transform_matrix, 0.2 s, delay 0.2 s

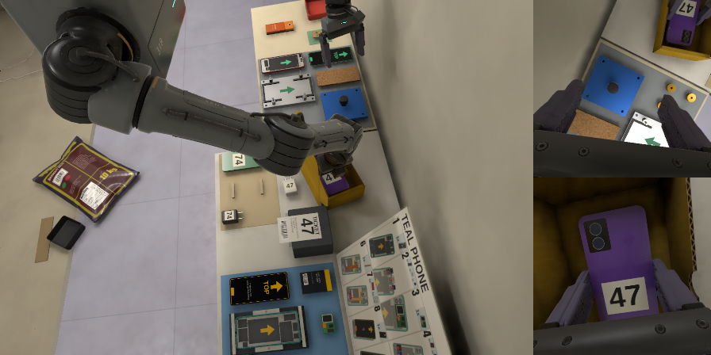R 412 -6 807, -14 24 -96, 90 43 -3, 71. L 452 255 1023, 15 -31 -94, -90 -43 0, 94. Base. Camera 415 -652 1868, -16 50 -85, 99 9 -13
right matrix: -0.410 0.901 -0.143 0.412 0.869 0.433 0.237 -0.006 0.276 -0.027 -0.961 0.807; gripper: 0.071
left matrix: 0.405 -0.903 0.146 0.452 -0.849 -0.430 -0.308 0.255 0.341 0.000 -0.940 1.023; gripper: 0.094
base: 0.000 0.000 0.000

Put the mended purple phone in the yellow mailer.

right matrix: -0.409 0.901 -0.143 0.413 0.870 0.432 0.236 -0.007 0.274 -0.028 -0.961 0.800; gripper: 0.086
left matrix: 0.405 -0.903 0.147 0.453 -0.848 -0.430 -0.308 0.255 0.341 0.000 -0.940 1.023
